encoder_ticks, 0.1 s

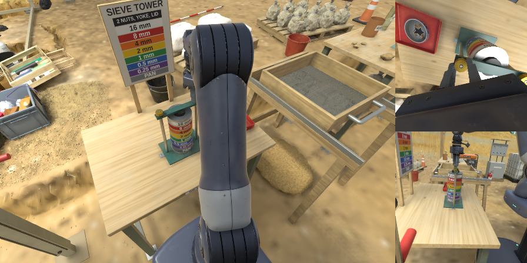R joints 25 38 67 0 75 126, 532 -216 276, -1 0 -100, -50 87 0, 27. Torso joints 516. Base. Camera 7 111 779, 55 -35 -76, -54 -84 0
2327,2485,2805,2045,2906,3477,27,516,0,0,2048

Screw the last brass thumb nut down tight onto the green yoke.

2326,2485,2804,2045,2907,3511,0,516,0,0,2048
